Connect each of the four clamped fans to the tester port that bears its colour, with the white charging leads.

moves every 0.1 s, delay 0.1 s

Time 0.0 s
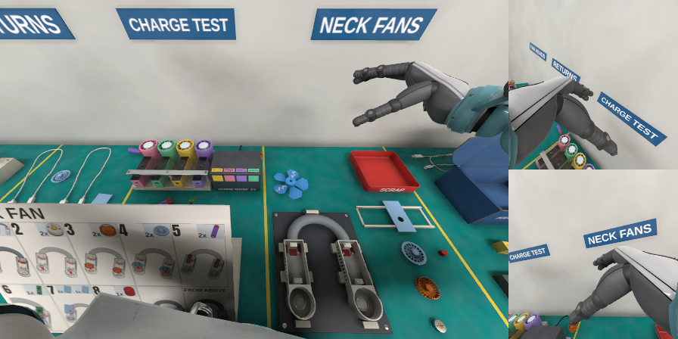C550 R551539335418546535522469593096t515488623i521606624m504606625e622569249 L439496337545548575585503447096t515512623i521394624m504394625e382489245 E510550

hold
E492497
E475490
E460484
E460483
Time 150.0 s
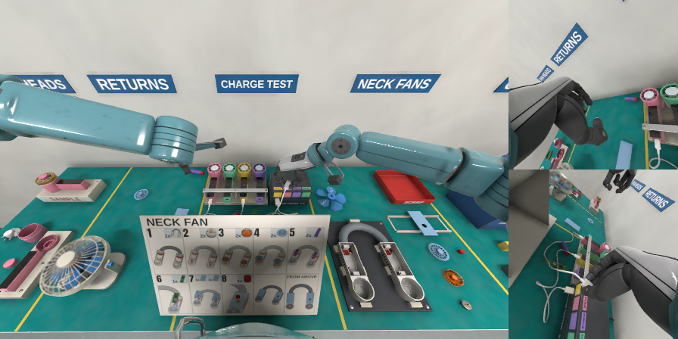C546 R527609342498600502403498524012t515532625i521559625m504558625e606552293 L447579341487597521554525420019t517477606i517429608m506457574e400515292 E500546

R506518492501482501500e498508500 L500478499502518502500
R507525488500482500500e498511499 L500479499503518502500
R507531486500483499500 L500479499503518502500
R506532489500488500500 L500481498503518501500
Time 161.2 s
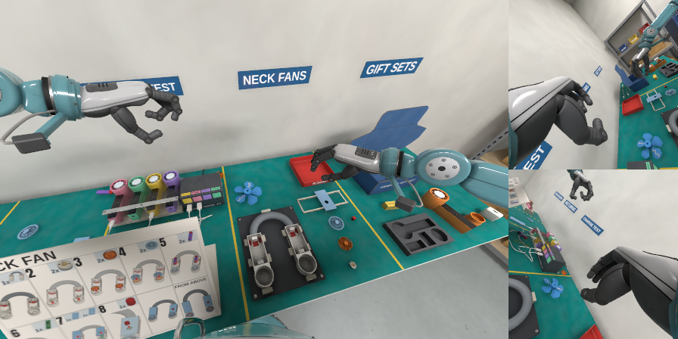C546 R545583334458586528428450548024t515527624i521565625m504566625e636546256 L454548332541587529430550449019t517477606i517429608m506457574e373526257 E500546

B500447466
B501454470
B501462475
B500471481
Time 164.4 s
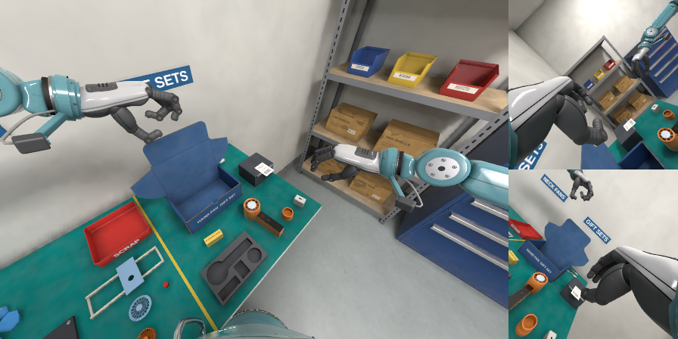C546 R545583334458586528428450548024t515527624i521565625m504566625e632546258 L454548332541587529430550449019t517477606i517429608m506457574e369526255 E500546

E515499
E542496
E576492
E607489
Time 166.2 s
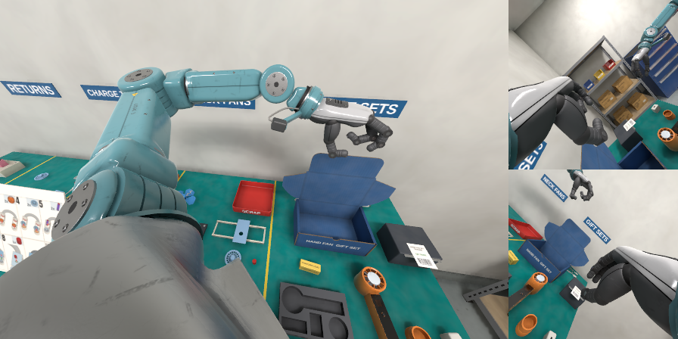C540 R608585254499586550497450586024t515527624i521565625m504566625e597548140 L554551328546587485417549528021t517478606i517428608m506457574e442528351 E554540

L492519522506498505500
L488524531508498508500t500502500
L486523538510498509500
L484517544510498509500
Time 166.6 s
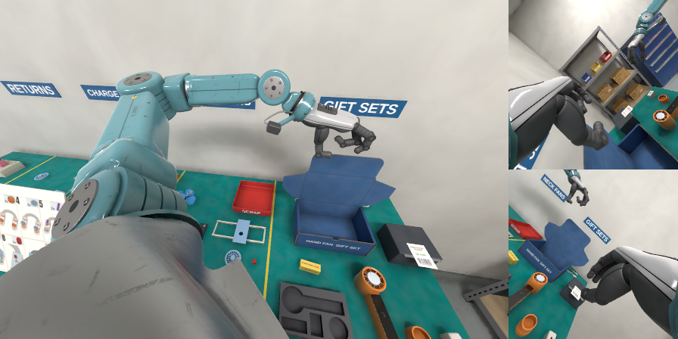C540 R608585254499586550497450586024t515527624i521565625m504566625e598548140 L550559339539592494413539530028t516483606i516423608m506457574e439530351 E554540

L482509547510498509500
L482503549509498508500
L482501549509498508500e500496499
L482503549509498508500e502494500
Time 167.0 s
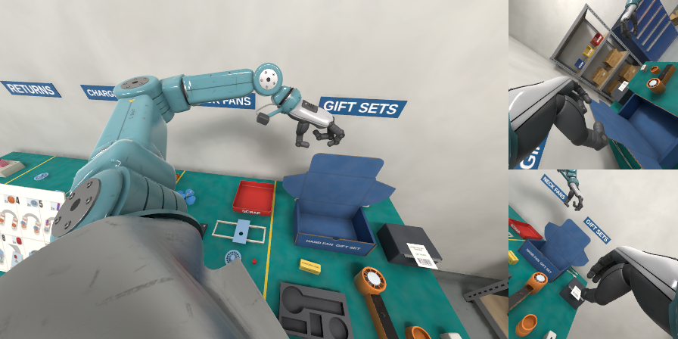C540 R608585254499586550497450586024t515527624i521565625m504566625e598548140 L541563362526596509408522532028t516483607i516423608m506457574e438531350 E554540

L483508547509498508500
L483516545508499507500
L485527540507499506500
L487536535506498506500
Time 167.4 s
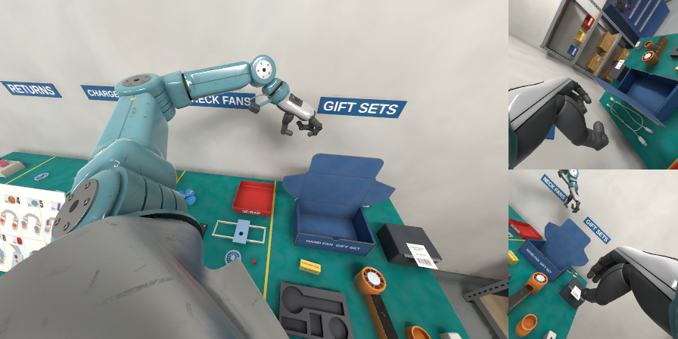C540 R608585254499586550497450586024t515527624i521565625m504566625e598548140 L534568379517597519406511532028t516483607i516423608m506457574e440531351 E554540

L490544527505499505500
L493548519504499503500
L495551514
L496552511502499501500e506508503
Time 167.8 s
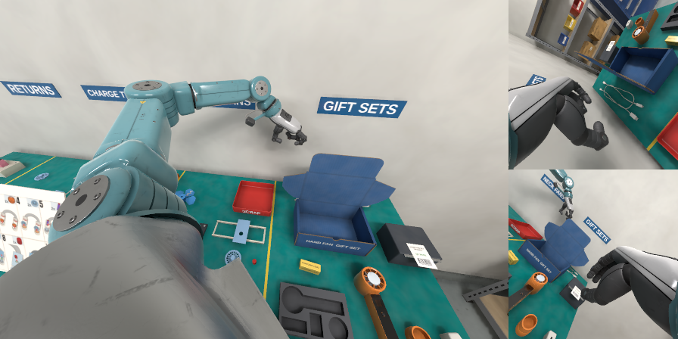C540 R608585254499586550497450586024t515527624i521565625m504566625e598548140 L529589391511596525405503531028t516483607i516423608m506457574e442535352 E554540

L497553509e510508503
L499552508502500501500e515511505
L502551507e518515505
L508548505e523516505
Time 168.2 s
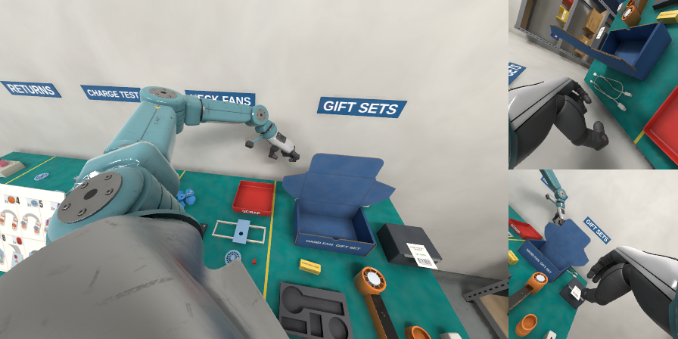C540 R608584254499586550497450586024t515527624i521565625m504566625e597548140 L529611394509596527405501531028t516483607i516423608m506457574e448539354 E554540

L515543503501500500500
L521539500
L525535498
L527531497
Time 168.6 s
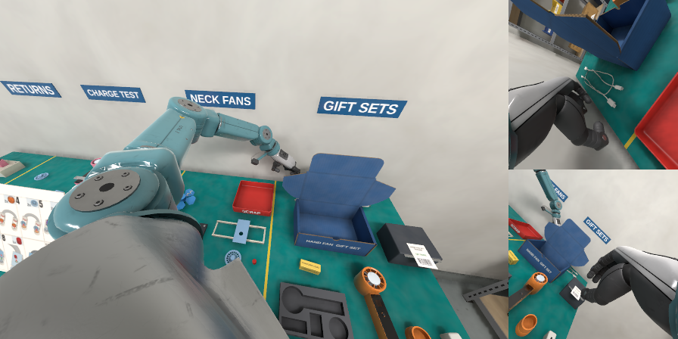C540 R608585254499586550497450586024t515527624i521565625m504566625e598548140 L535627395509596528405500531028t516483607i516423608m506457574e460548355 E554540

L527528497
L526526496
L521521497
L515515498
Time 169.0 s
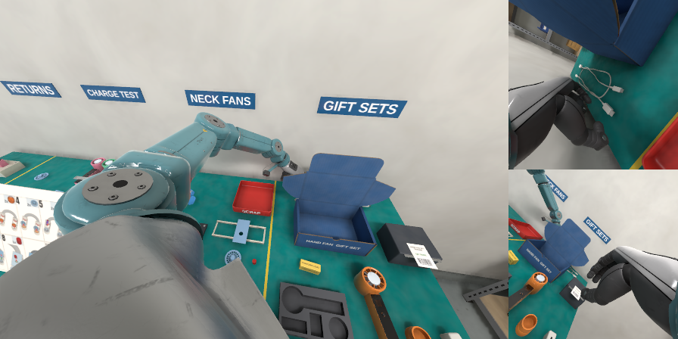C540 R608585254499586550497450586024t515527624i521565625m504566625e597548140 L547639393509596527405500531028t516483607i516423608m506457574e472557354 E554540

L507507499
L502502499
hold
hold
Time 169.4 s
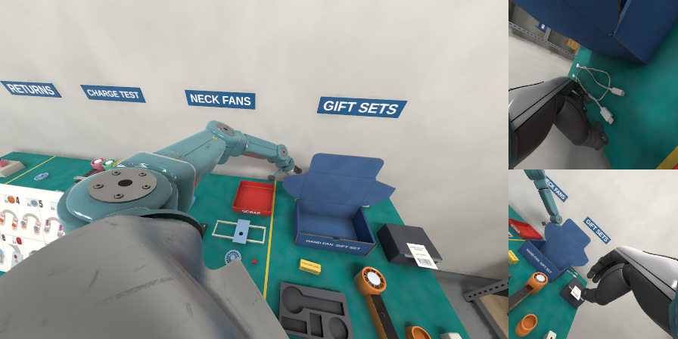C540 R608585254499586550497450586024t515527624i521565625m504566625e598548140 L549642393509596528405500531028t516483607i516423608m506457574e475559353 E554540

L500509501500500501500
L500517500e506517494
L500519499
L500517500
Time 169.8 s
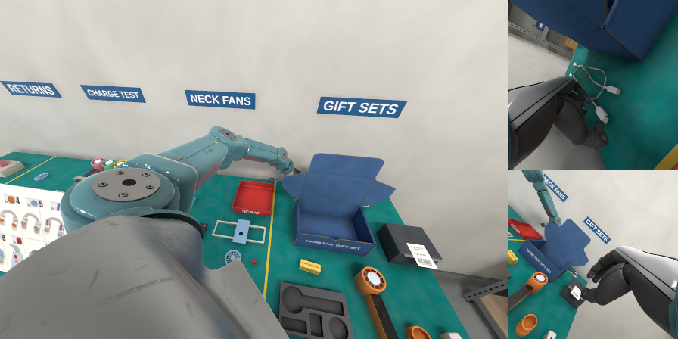C540 R608585254499586550497450586024t515527624i521565625m504566625e597548140 L549647393509596528405500531028t516483607i516423608m506457574e476564351 E554540

L501513500
L500511500
L500506500
hold
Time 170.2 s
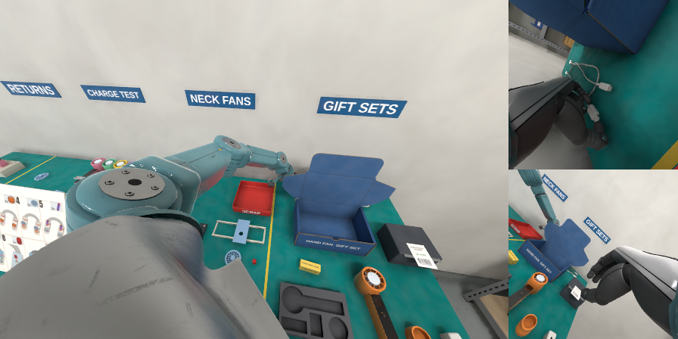C540 R608585254499586550497450586024t515527624i521565625m504566625e598548140 L550651393509596528405500531028t516483607i516423607m506457574e479568349 E554540

L499503500
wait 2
Lt500497500i500502501
Lt501495500i501504501
hold
Lt501496500i501505501
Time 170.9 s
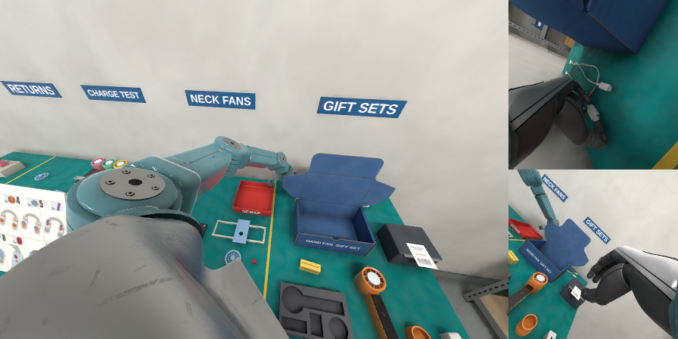C540 R608585254499586550497450586024t515527624i521565625m504566625e598548140 L550651393509596528405500531025t516480607i516425607m506457574e479568349 E554540

Lt500503500i501505501
hold
Li500505500
Li500505500
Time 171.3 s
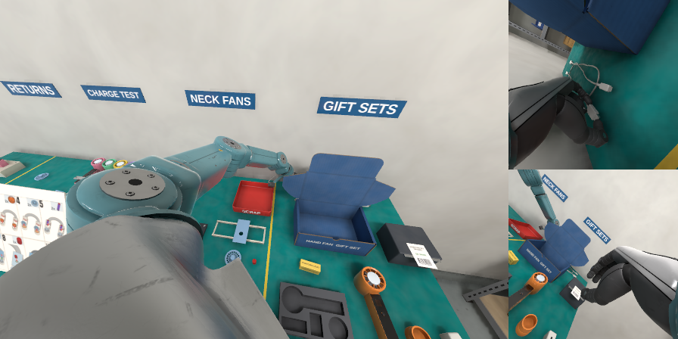C540 R608585254499586550497450586024t515527624i521565625m504566625e598548140 L550651393509596528405500531024t516481607i517429607m506457574e479568349 E554540

hold
Li501504501
Lt500499500i500500501
Lt500496499i500502499m500500499
Lt500493498i500505498m500500497
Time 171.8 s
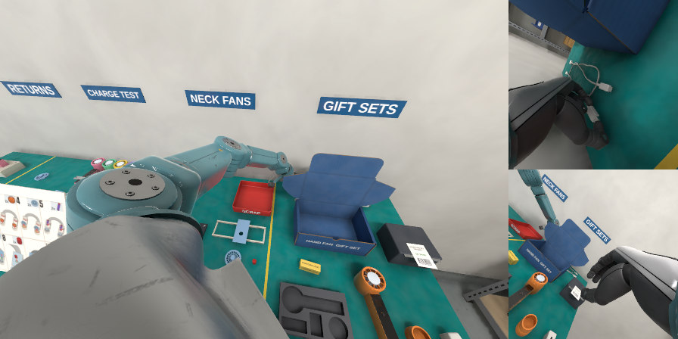C540 R608585254499586550497450586024t515527624i521565625m504566625e598548140 L550651393509596528405500531022t516481606i517432607m506457574e479568349 E554540

Lt500493499i501506498
Li501508498m500500497
Lt500494499i501507499m500500497
Lm500500497
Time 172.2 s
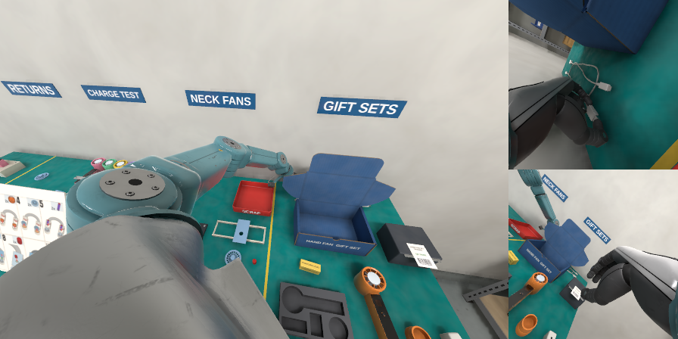C540 R608585254499586550497450586024t515527624i521565625m504566625e598548140 L550651394509596528405500531020t516479607i517431607m506456570e479568349 E554540

Lm500500497
hold
Li501508498m500500497
L500500500
L500496500
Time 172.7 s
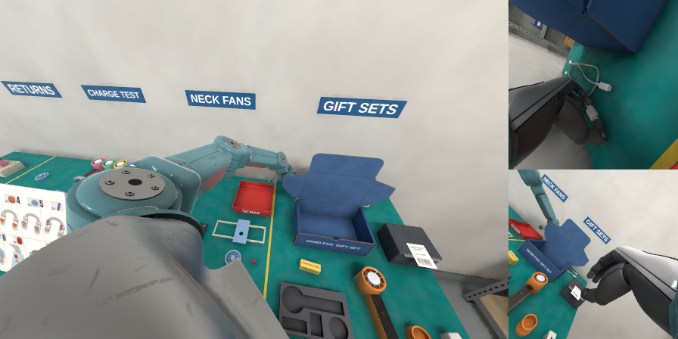C540 R608585254499586550497450586024t515527624i521565625m504566625e598548140 L549651393509596528405500531020t516478607i517431607m506456566e479567349 E554540

L500490500m500500497
L499482500t500497498i501505498
L500475500t500499498i500503499m500499498
L500470500i501504499m500499500
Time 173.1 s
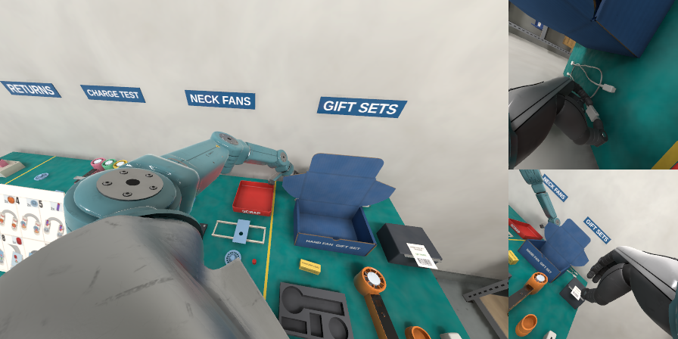C540 R608585254499586550497450586024t515527624i521565625m504566625e598548140 L549644393509596528405500531020t517478607i517431608m506456563e475562352 E554540

L500468500m500499501
L500468500
L500468500
L500469500
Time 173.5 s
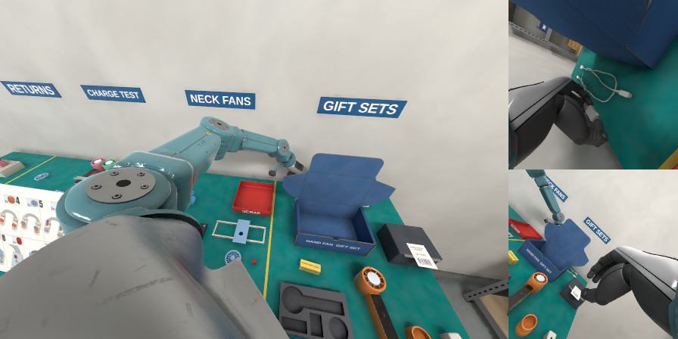C540 R608585254499586550497450586024t515527624i521565625m504566625e598548140 L549630393509596528405500531021t517479607i517431608m506455564e470553355 E554540

L500474500
L500480500
L500489500
hold
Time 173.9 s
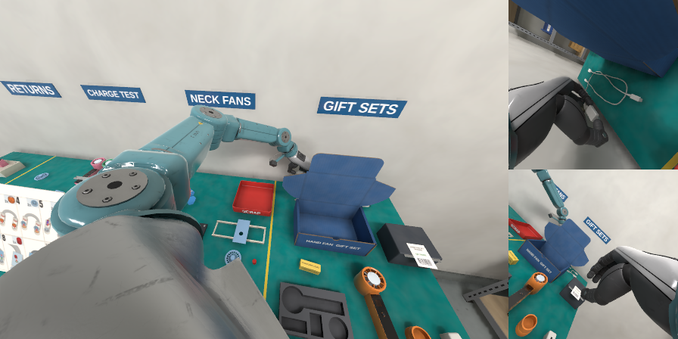C540 R608585254499586550497450586024t515527624i521565625m504566625e598548140 L549622393509596528405500531021t517479607i518431608m506455564e467548355 E554540

hold
hold
hold
L502492499500501500500e502493501
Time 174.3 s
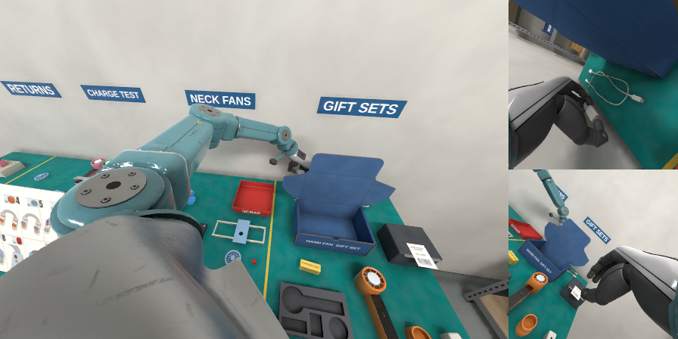C540 R608585254499586550497450586024t515527624i521565625m504566625e598548140 L549622393509596528405500531021t517479607i518431608m506455564e467548355 E554540

L505482498
L508475497
L509472497499500501500
L509471498
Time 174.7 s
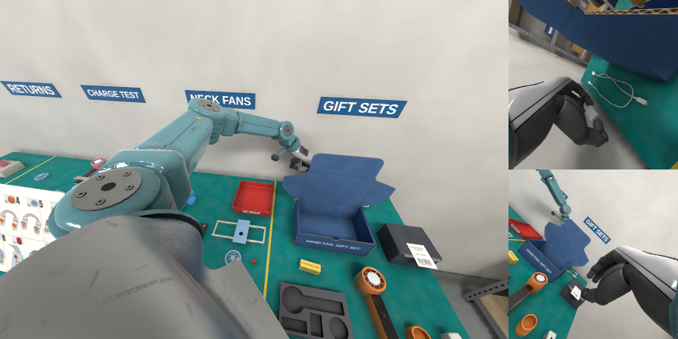C540 R608585254499586550497450586024t515527624i521565625m504566625e598548140 L552612392508596527405499532021t517479607i518431608m506455564e468543356 E554540

L510470497499501500500
L512471496
L515471496e510485499
L519473495
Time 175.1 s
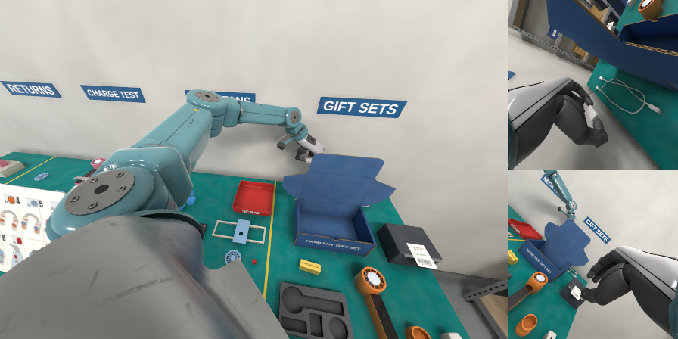C540 R608585254499586550497450586024t515527624i521565625m504566625e598548140 L556602391509596526405500532021t517479607i518431608m506455564e471537356 E554540

L522475495
L525478494
L528479493500499500500
L529480493
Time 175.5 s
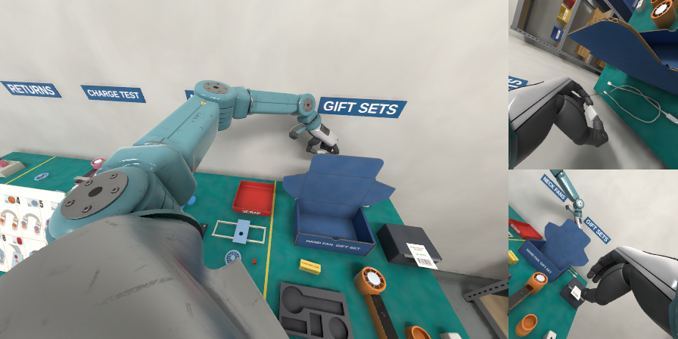C540 R608585254499586550497450586024t515527624i521565625m504566625e598548140 L566591389509596526405500532021t517479607i518431608m506455564e479533354 E554540

L529480493
L529481494
L529480494500499500500
L528480493
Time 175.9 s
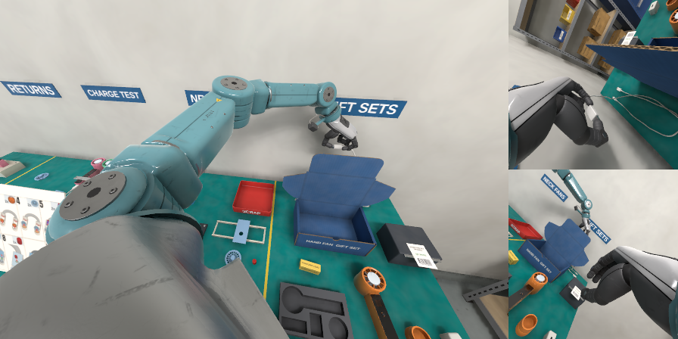C540 R608585254499586550497450586024t515527624i521565625m504566625e598548140 L579583386508596526405499532021t517479607i518431608m506455564e492531350 E554540

L527478493500498500500
L525477493501497499500
L522475493501496499500
L519473492501495498500e517484487
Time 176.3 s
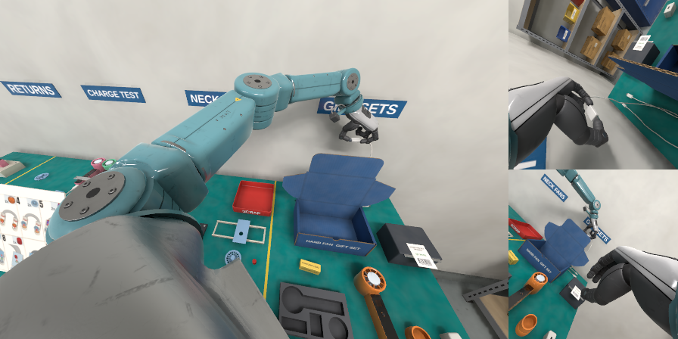C540 R608585254499586550497450586024t515527624i521565625m504566625e597548140 L590573383508596527404500528021t517479607i518431608m506455564e503528344 E554540

L517472492502493498500
L513471493502492498500
L510473493502492498500
L509471493502491498500
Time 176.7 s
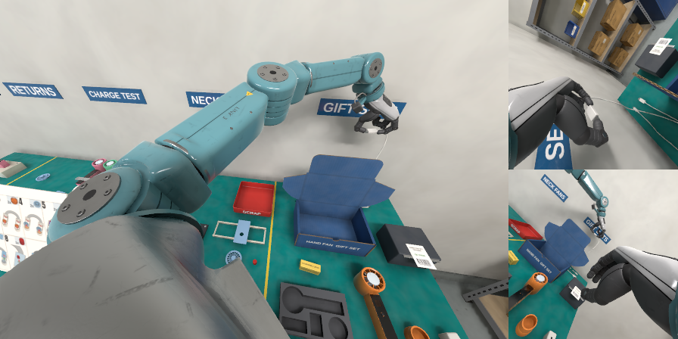C540 R609586255498586550497450586024t515527624i521565625m504566625e598549140 L596563381507595530402502518021t517479607i518431608m506455564e507522341 E554540

L508471492502491498500
L507470493503491498500
L507471493503491498500
L506476494502493498500
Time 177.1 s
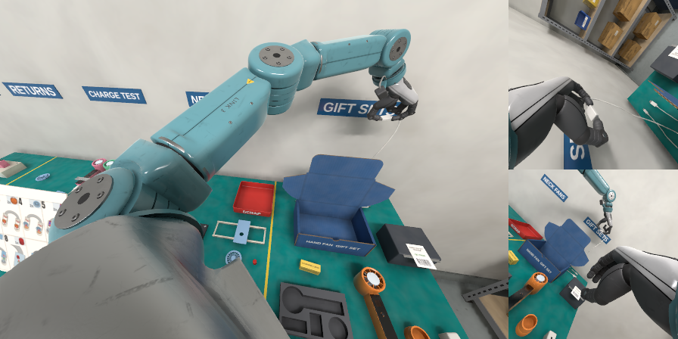C540 R609586255499586550497450586024t515527624i521565625m504566625e598548140 L600550378506594534400504505021t517479607i518431608m506455564e509514337 E554540

L504482496501495498500
L502490498501497499500
hold
hold
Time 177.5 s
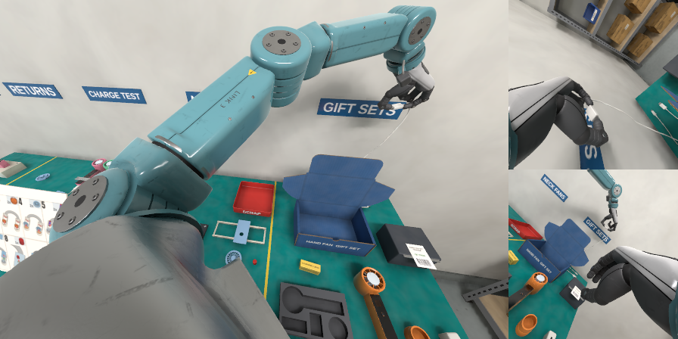C540 R609586255499586550497450586024t515527624i521565625m504566625e598548140 L601544376505593536400506498021t517479607i518431608m506455564e509512335 E554540

hold
hold
hold
hold
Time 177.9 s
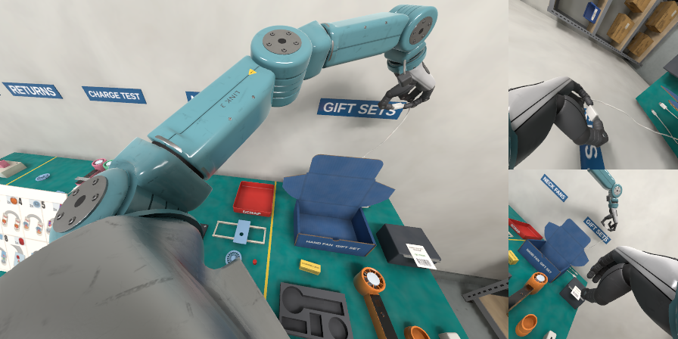C540 R609586255499586550497450586024t515527624i521565625m504566625e598548140 L601544376505593536400506498021t517479607i518431608m506455564e509512335 E554540

hold
Rt500496500i500504500m500504500 L491498499498497501500
L483496498495494501500
L484492496493492502500t500498500i500505498m500500501
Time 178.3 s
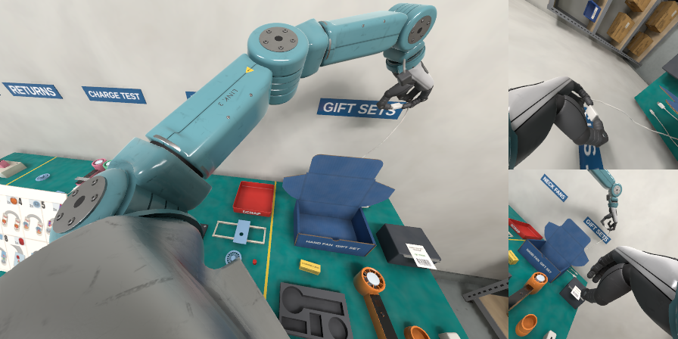C540 R609586255499586550497450586030t515524624i521569625m504569625e598548140 L597543375502595532400505492021t517479607i518431608m506455564e506510337 E554540

L491491494492490503500t500499500
L494491493491488504500i500504498
L491491494491487504500
L486490495491488503500
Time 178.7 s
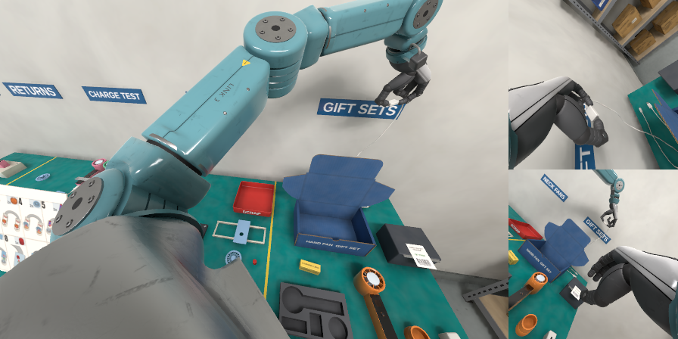C540 R609586255498586550497450586031t515524624i521569625m504570625e598548140 L593540373494598521403498478021t517479608i517432607m506455565e507507334 E554540

L482490496491488503500
L478490496491487504500
L476489496491487504500
L473484495491487502500
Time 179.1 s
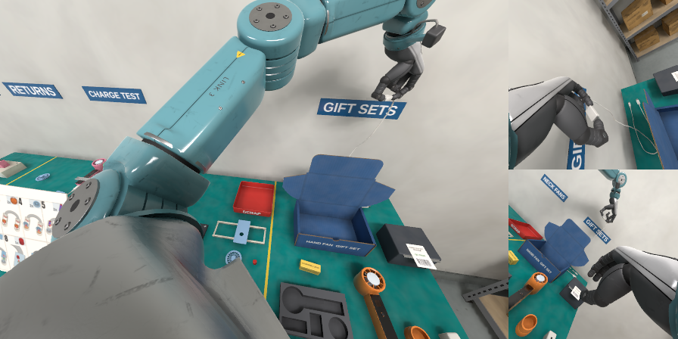C540 R609586255499586550497450586031t515524624i521569625m504570625e598548140 L584535370487599506409490461021t517479608i517432607m506455565e503504334 E554540

L470478496490486500500e477483503
L467470496491485499500
L466465496491485498500
L464464496491486496500
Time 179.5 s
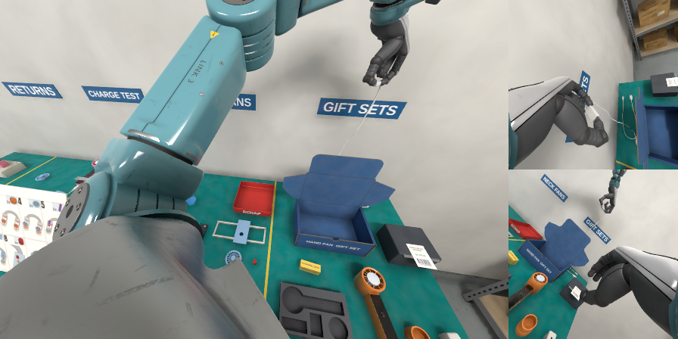C540 R609586255499586550497450586031t515524624i521569625m504570625e598548140 L571523367489599490419485444021t517479608i517432607m506455565e492496336 E554540

L462466498490487494500
L460470499489488493500
L460474499489490492500e457495507
R498496501500498497500 L460478500489491490500e454499508
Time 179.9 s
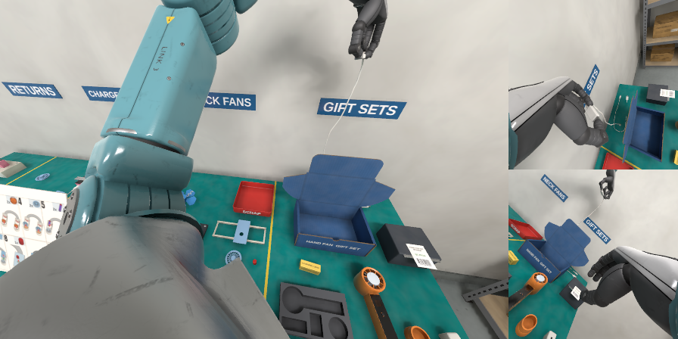C540 R609586255499586550497450586031t515524624i521569625m504570625e598548140 L553509366505596472429484431021t517479608i517432607m506455565e475492338 E554540

R496490502501497494500 L459481500488493489500
R494483504501495490500 L459483500488493489500
R492478505501492488500 L459482500489493489500e461518510
R490474506502491486500 L459480500490496489500e466522510
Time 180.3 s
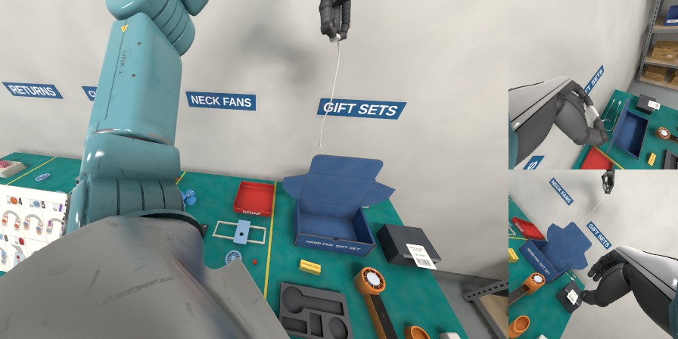C540 R606578256507585552481450584031t515524624i521569625m504570625e598547141 L536501365525588459434484427021t517479608i517432607m506455565e456497342 E554540

R490472506502491485500 L458478500491499488500e470523509
R490472507502490484500 L457476499494503488500t499497498e474520506
R489472507502490484500 L456474497498507488500t499498498i500503499
R490473506502491484500 L458473495502511488500t499497498i500504499
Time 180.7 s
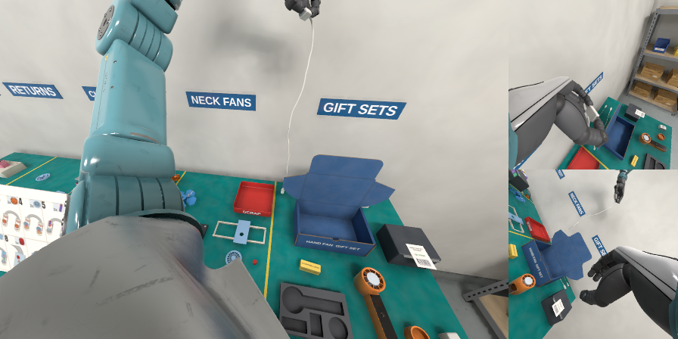C540 R602566259519580557458454579031t515524624i521569625m504570625e600545142 L518490364537579452427493432021t517479607i517432607m506455565e445506345 E554540

R490473505502491484500 L460473493504514489500t500499498i501504499m500500499
R490473506502490484500 L464475490504515490500t500499499
R491473506503490485500 L468476488502515492500t500498499
R491474506503490485500 L475481485497514495500t499498499
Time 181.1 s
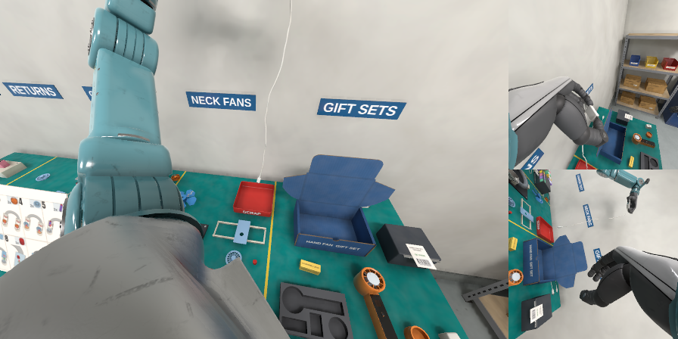C540 R599556262527573562440462571031t515524624i521569625m504570625e602543146 L505480360538577448416506447021t517479607i518432607m506455564e441507344 E554540

R491474506503490484500 L482486482493513498500m500500501
R491474506503490484500 L491493479490510502500
R491474506503491485500 L498499477487508505500
R491474505503491485500 L506503474485506507500t500499499
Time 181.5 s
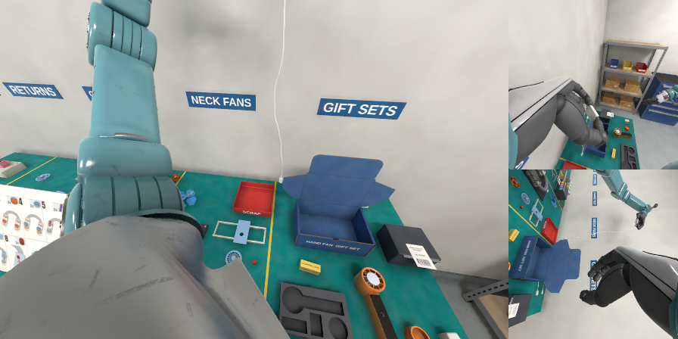C540 R595544264534563570424475560031t515524624i521569625m504570625e604540150 L500477350528569433408499460021t516479607i518432607m506455565e442506344 E554540

R491474505503490485500e505489510 L511504474484505508500
R491474506503490484500e505488511 L518504473484505509500
R491475506503490484500e506492515 L524505473485505509500t500498499
R492475505503490485500e506494516 L529505474485505508500
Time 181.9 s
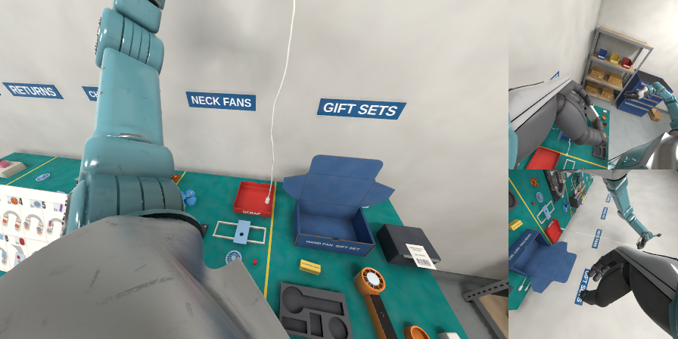C540 R591533267537551578412492547031t515524624i521569625m504570625e607536156 L506478338515554417407479470021t517479607i518432607m506455565e444507345 E554540

R493475505504490485500e505493514 L533505476484505508500m500500499
R492474506504490485500e504489514 L537505477484504508500t500497498i500505498
R492475506504490485500 L540505478485504508500t500496498m500500498
R492475505504490485500 L542505480485505508500t500495498i501506498e531505507
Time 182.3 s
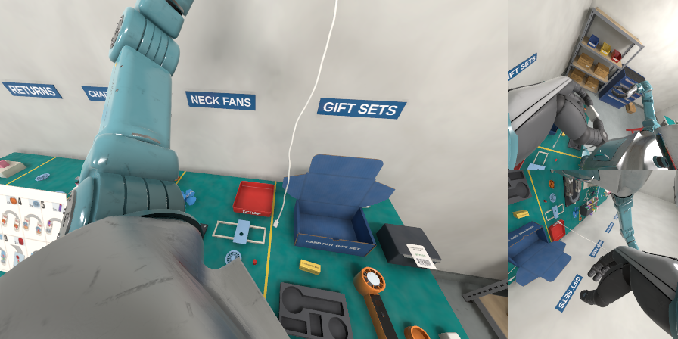C540 R587520270534537586406513531031t515524624i521569625m504570625e609532162 L523479327502533405409461485020t517478607i517432607m506455564e452507347 E554540

R492476505504490485500 L543506481485505508500i501507498e538511509
R493475506504490485500 L544506482485504507500e540513508
R493475506504490485500 L543505482487503506500i501508497e540513505
R492475505504490485500 L540503481490503505500t499495497e539511501
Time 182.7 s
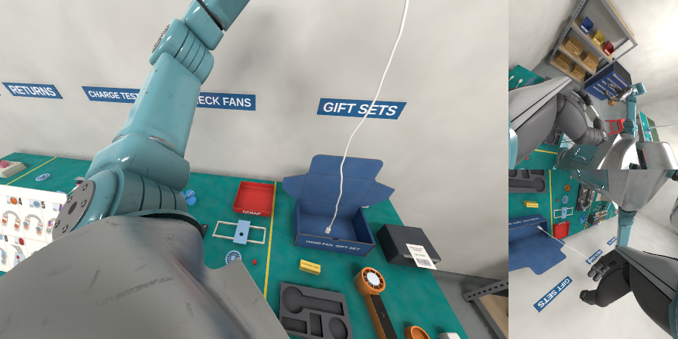C540 R584510272528526592407530520031t515524624i521569625m504570625e610528169 L539481320494515401413451498020t517478607i517431608m506455563e469511350 E554540

R493476505504490485500 L538502481493502504500e537509498
R493476505504490485500 L535501481t499496498i501507498e534508496
R493476506504490485500 L531501481499500500500t499499499i501504499e531506495
R493476506504490485500 L526500482e527505494
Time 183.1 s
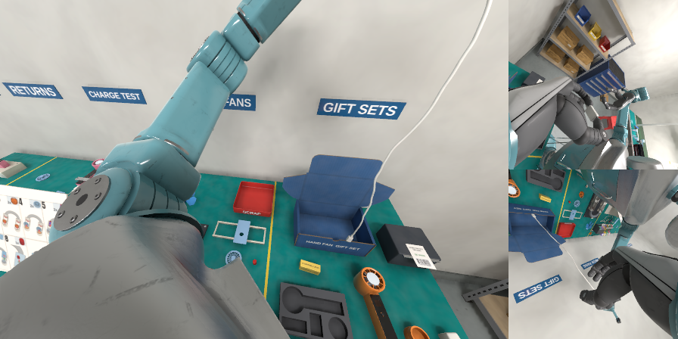C540 R581500275519515597413549509031t515524624i521569625m504570625e610523177 L554481312492508401415448503020t517478607i517431608m506455563e484515349 E554540

R493476506504489485500 L523500484m500500501e523503493
R494476506504489485500 L520500486e520503493
R494475506504490486500 L518500488m500500502
R493476509504490486500 L514500490
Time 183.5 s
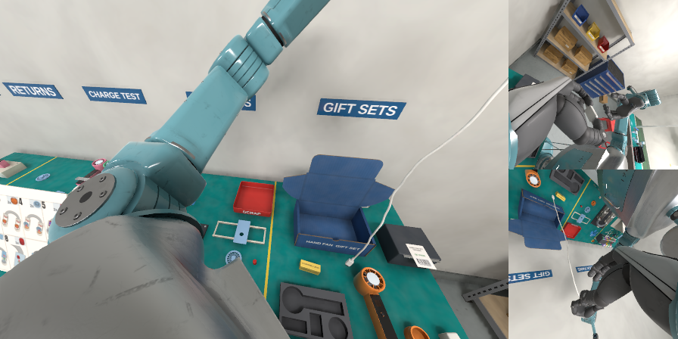C540 R578489277505507600425566499031t515524624i521569625m504570625e608517185 L563481306492508401415448503020t516478607i517432608m506455564e493515346 E554540

R493479514504491487500 L511500492
R495486522503494491500 L508500495
R498493528501497495500 L506500497
R499498527 L504500498
